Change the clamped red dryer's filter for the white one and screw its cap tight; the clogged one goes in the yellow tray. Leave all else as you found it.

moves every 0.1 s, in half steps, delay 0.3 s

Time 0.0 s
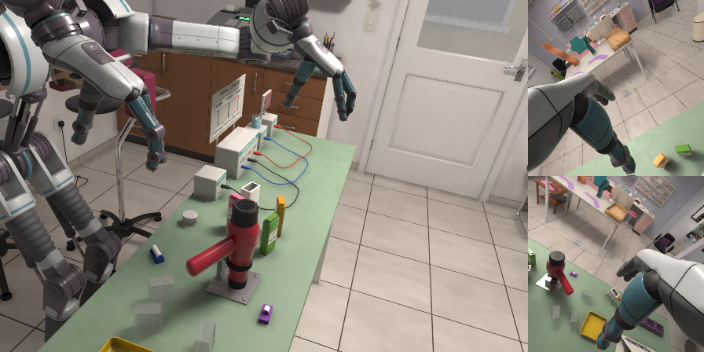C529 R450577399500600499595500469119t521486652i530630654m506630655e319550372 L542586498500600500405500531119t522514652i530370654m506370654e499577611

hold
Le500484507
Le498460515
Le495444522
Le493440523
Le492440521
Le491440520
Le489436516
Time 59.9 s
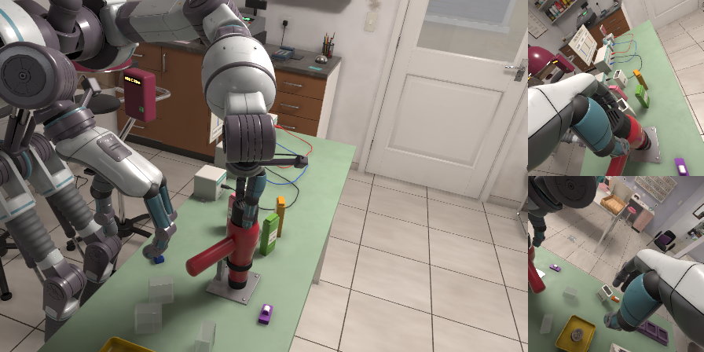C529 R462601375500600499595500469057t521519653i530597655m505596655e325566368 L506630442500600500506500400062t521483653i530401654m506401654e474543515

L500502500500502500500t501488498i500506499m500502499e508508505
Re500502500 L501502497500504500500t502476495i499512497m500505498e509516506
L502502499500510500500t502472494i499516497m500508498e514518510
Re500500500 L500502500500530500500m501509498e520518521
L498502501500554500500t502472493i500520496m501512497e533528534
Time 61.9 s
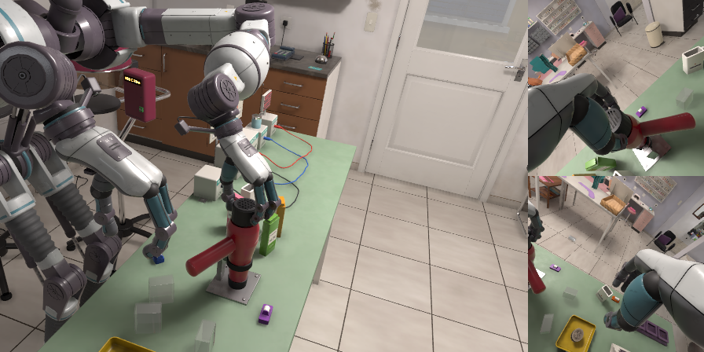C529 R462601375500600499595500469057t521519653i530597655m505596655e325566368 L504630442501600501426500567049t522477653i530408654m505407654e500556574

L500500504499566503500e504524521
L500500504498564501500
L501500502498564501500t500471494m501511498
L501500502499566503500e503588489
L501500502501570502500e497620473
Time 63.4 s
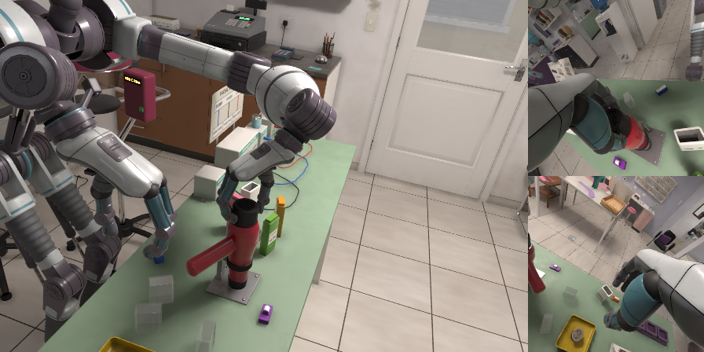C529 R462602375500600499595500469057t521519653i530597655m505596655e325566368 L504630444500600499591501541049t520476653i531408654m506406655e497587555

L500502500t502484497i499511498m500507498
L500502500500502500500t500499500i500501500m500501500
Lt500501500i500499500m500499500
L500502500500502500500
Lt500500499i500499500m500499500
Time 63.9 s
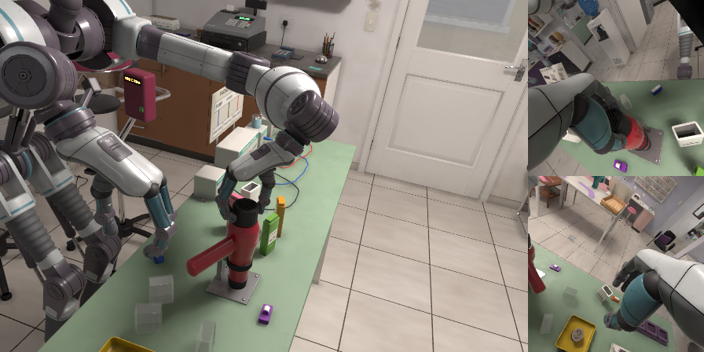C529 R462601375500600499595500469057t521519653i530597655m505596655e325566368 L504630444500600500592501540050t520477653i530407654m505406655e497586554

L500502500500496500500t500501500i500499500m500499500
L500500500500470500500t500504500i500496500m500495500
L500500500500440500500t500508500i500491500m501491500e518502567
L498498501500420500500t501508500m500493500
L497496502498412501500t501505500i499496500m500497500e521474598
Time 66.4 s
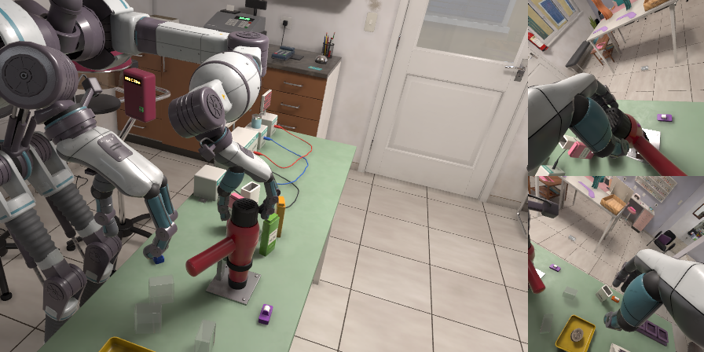C529 R463601375500600499595500469057t521519653i530597655m505596655e325566368 L505631442500600498414499449069t521487653i530398655m506398655e493566542

L504496502504408500500e455456432
L501496502503432501500e468472456
L500496500502466499500
L500498500
hold
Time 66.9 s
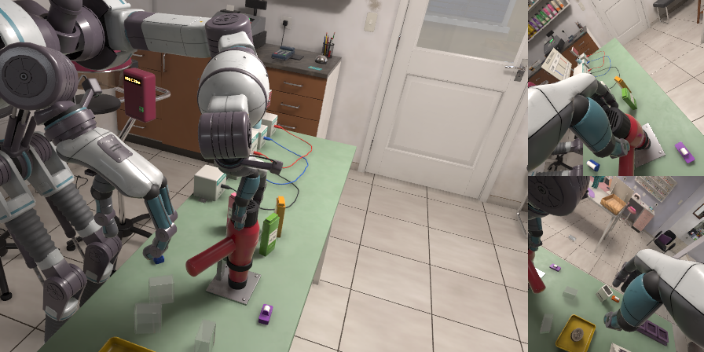C529 R463602375500600499595500469057t521519653i530597655m505596655e325566368 L506631442500600500482500402069t521487653i530398655m506398655e483557523

hold
Lt500496500i500503500m500504500
Lt500493500i500507500m500507500
L500500500500502500500t500490500i500510500m500510500
Lt500489500i500511500m500511499
L501500502500502500500t500490500i500506500m500506500
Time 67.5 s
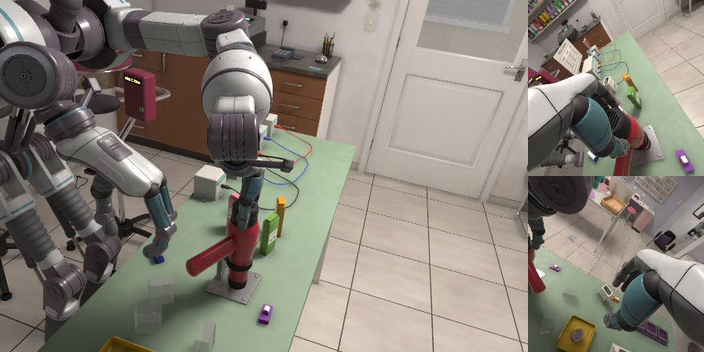C529 R462601375500600499595500469057t521519653i530597655m505596655e325566368 L506631442501600500486501401065t521485653i530399655m506399655e482557522

L500500500500504500500t500497499i500503499m500502499
L500502500500504500500t501485497i500509498m500504498
L500502500500510500500t502474495i500516497m501508497
L500500500501530502500t502472494i500518496m501510497e512508519
L499500498500556500500t501471494i500520496m501512497e523516533
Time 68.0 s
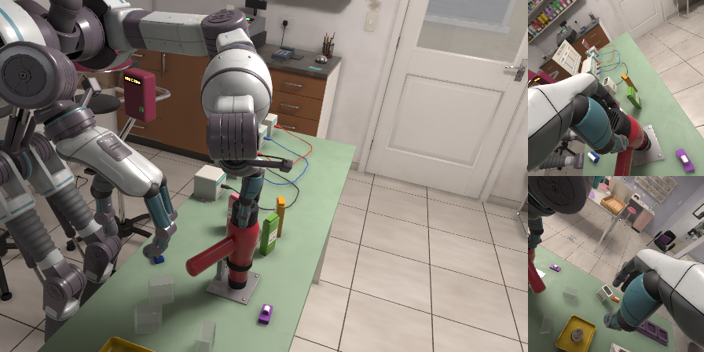C529 R462601375500600499595500469057t521519653i530597655m505596655e325566368 L506631442501600500483501401052t522479653i530406655m505406655e483557523

L499500498498582501500e534516550
L497500499498602501500e541506573
L497500499499612498500t502471493
L497500499499614498500e541490592
L496500500498612501500
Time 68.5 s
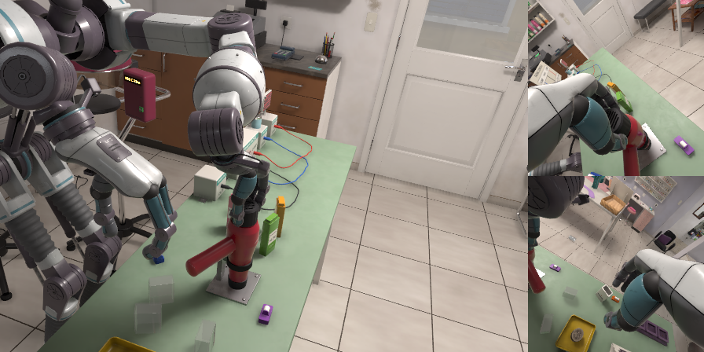C529 R462601375500600499595500469057t521519653i530597655m505596655e325566368 L505631442500600500440500420050t521477653i530408654m506407654e489559533

L497500502498612501500
L497500502498612501500e534496615
L498500504497612502500e529502614
L498500504497606502500
L499500506497598502500e517516595
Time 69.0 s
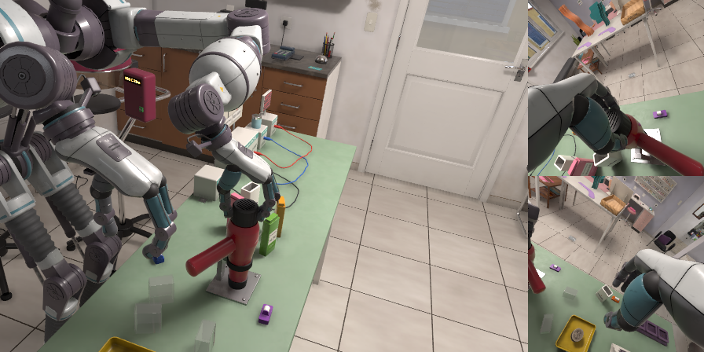C529 R463602375500600499595500469057t521519653i530597655m505596655e325566368 L504631442501600501401501510049t521477653i530408654m506407654e498556559

L499500506497588502500
L500500504497578502500e507514552
L500500504498570504500
L500500504498568504500
L502500503498566504500
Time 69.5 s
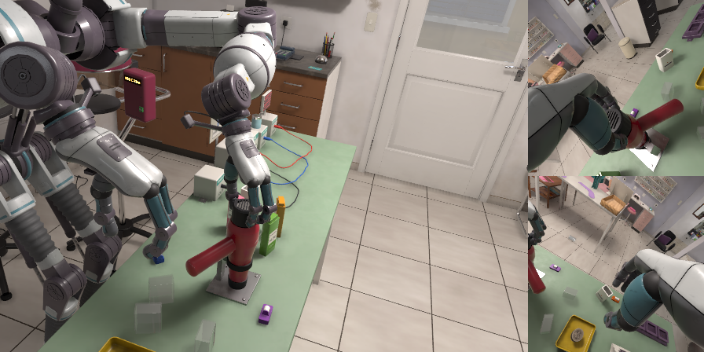C529 R463602375500600499595500469057t521519653i530597655m505596655e325566368 L504631442502600501446500584049t522477653i531408654m506407654e501559579

L502500503499564503500
L502500503499564503500t503471493
L502500503499568503500e499594479
L502500503499574503500e493616462
L502500503501576502500e487594442
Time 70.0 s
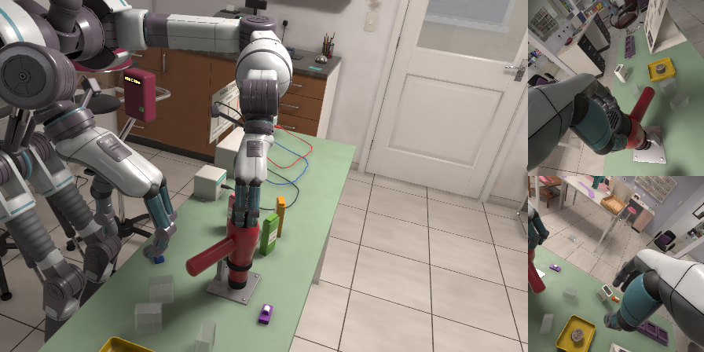C529 R462601375500600499595500469057t521519653i530597655m505596655e325566368 L504631443501600500503500600049t521477653i531407654m506407654e502569581

L504500502501578502500
L504500502501576502500
L502500503501566502500e486500429
L501500502502552499500
L501500502502544499500
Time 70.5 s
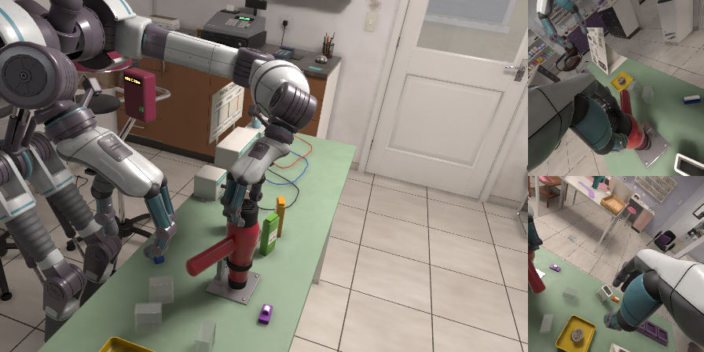C529 R463601375500600499595500469057t521519653i530597655m505596655e325566368 L504631443500600499566501576049t524476653i530407655m506407655e499589567

L500500504503538501500t497472493i499521495
L499500503503526501500
Lt492473494
hold
Lt489473494m502510498
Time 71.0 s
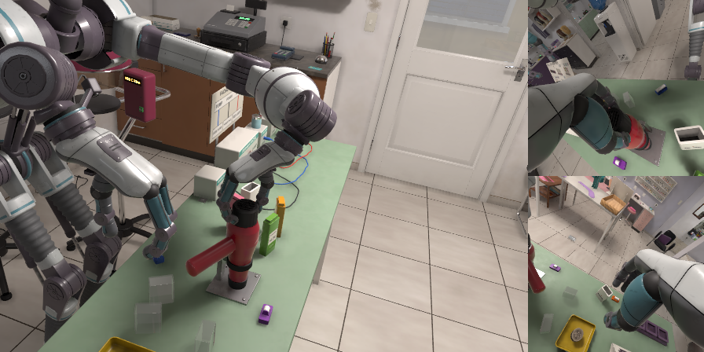C529 R462602375500600499595500469057t521519653i530597655m505596655e325566368 L505631443499600499590501543048t530475653i529407655m505408654e497588555

Lt495479496i501517497m502508498
L502500503500502500500t496492498i500506499m501503499
L502500503500500500500t500500499i500499500m500500499
L500500504500500500500t500501500m500499500
hold
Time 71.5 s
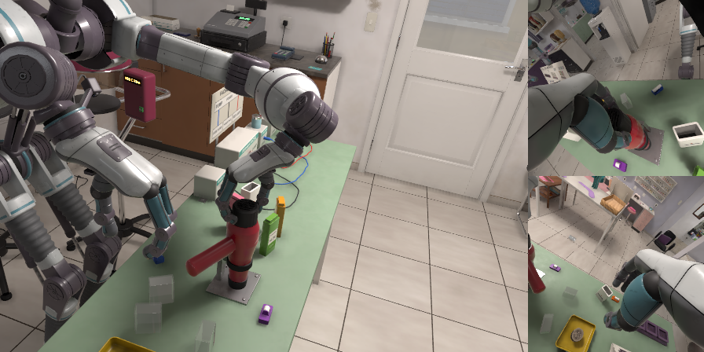C529 R462602375500600499595500469057t521519653i530597655m505596655e325566368 L505631443500600500591500542048t531476653i529407655m505408654e497588555

Lt500501500i500499500m500499500
L500498500500498500500t500502500i500498500m500498500
L500476500500486500500t498507500i500494500m501494500e507484515
L501448502500472500500t494509500i501491500m501490500e513472532
L499420513500456500500t493511500i501489500m501489500e518462559
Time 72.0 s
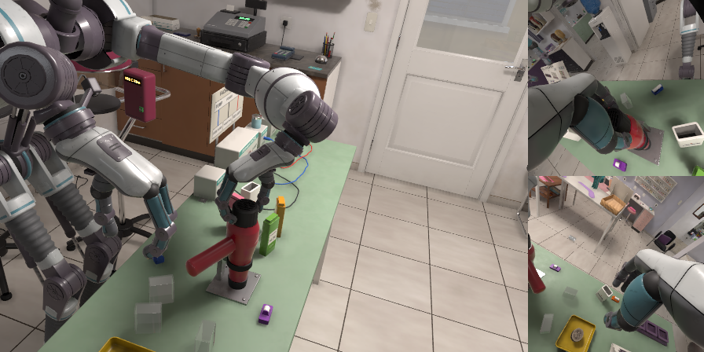C529 R462602375500600499595500469057t521519653i530597655m505596655e325566368 L505631443500600500591500542053t531478653i529404655m504405655e497588555

L493410530500444500500t494511500i501489500m501490500e522458588
L487406558498440501500t496509500i500493500m501493500e523454620
L478414582498442501500i500497500e518456642
L475420596498442501500e509454643
L476424593499446503500e499450635
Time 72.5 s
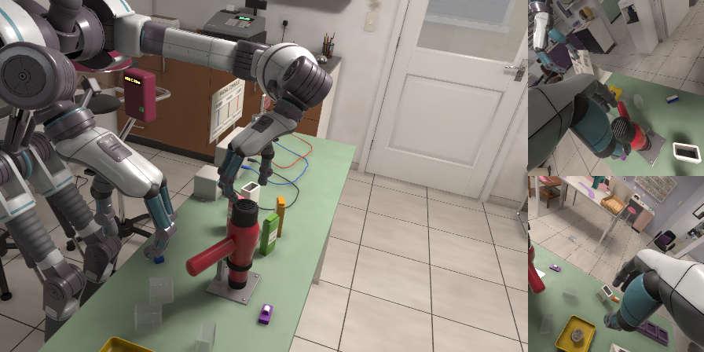C529 R462602375500600500595500469057t521519653i530597655m505596655e325566368 L503612449501600500567499575082t523493653i530389655m506391655e501577573

L478440575499456503500
L483458553499468503500
L493476526498484501500
hold
L502502499501500502500
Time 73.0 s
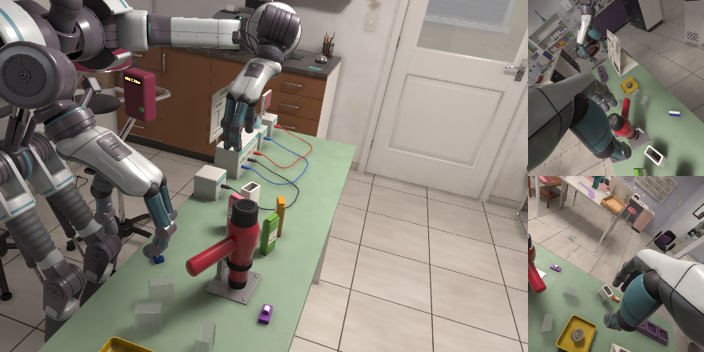C529 R462601375500600499595500469057t521519653i530597655m505596655e325566368 L497595470500600500529500596085t522495653i530389655m506389655e501566603

hold
hold
hold
hold
hold
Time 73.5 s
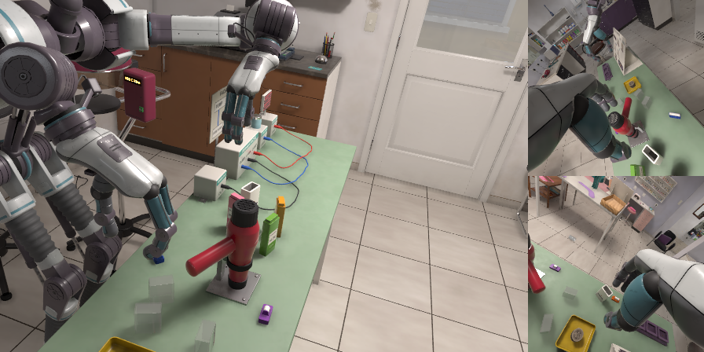C529 R463602375500600499595500469057t521519653i530597655m505596655e325566368 L497594471500600500527500596085t522495653i530389655m506389655e500565605

hold
hold
hold
hold
hold
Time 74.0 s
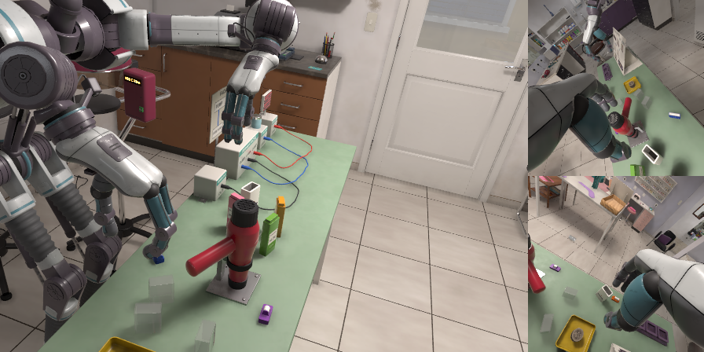C529 R463602375500600499595500469057t521519653i530597655m505596655e325566368 L497594471500600500527500596085t522495653i530389655m506389655e500565605

hold
hold
hold
hold
hold
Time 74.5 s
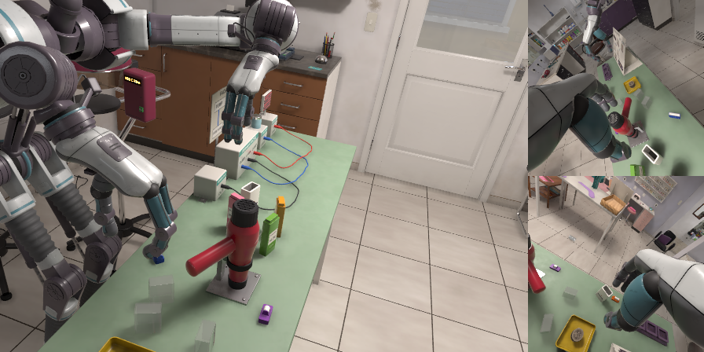C529 R462601375500600499595500469057t521519653i530597655m505596655e325566368 L497594471500600500527500596085t522495653i530389655m506389655e500565605

done
